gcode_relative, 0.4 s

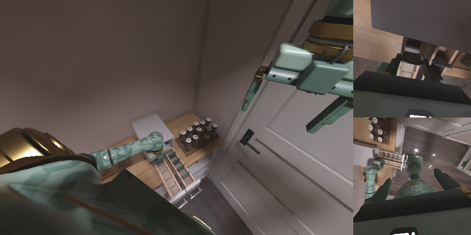R 346 -42 1492, 0 0 -100, 0 -100 0, 110. L 311 309 967, 1 2 -100, 91 -42 0, 55. Base. Head 32 45. Camera 83 43 1661, 61 37 -70, 52 -85 0

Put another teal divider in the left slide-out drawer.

T2 G91 G1 X0.1 Y0.0 Z-9.2 A0.0 B0.0 C0.0 S45.0
